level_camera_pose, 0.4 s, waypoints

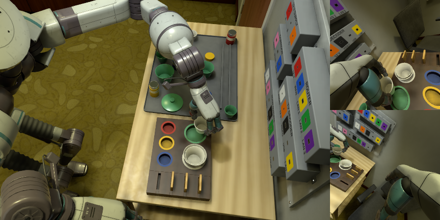R -135 739 146, 0 100 0, 99 0 -12, 119, tips 21 -14 152, 30 130 154, 6 130 155. L 133 918 532, -1 100 1, -67 -1 74, 56, tips 21 -19 153, 33 -94 155, 9 -96 155. Base. Camera 1060, 0 84 54, 100 1 0
R466685287500600500599500488119t500500500i500500500m500500500 L533729383499600501433499574056t500500500i500500500m500500500 B500500500

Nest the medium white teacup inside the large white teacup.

L527731363499600500430499572041t500490499i500504500m500505499
